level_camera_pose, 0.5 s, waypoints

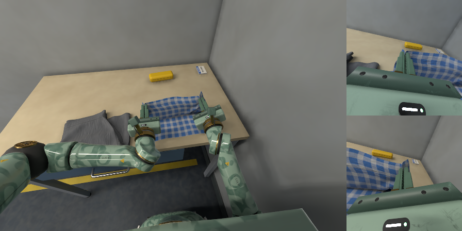R 123 409 402, -15 5 99, 87 -46 15, 2. L -117 406 359, -15 5 99, 99 1 15, 2. Base. Head -6 52. Camera 1318, 0 78 62, 100 0 0
R531602350485505599587454515002 L471601340485505599599501515002 B500500500 E500500

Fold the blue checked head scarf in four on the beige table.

R532610345485518597589459521000 L471609334484518597599501516000
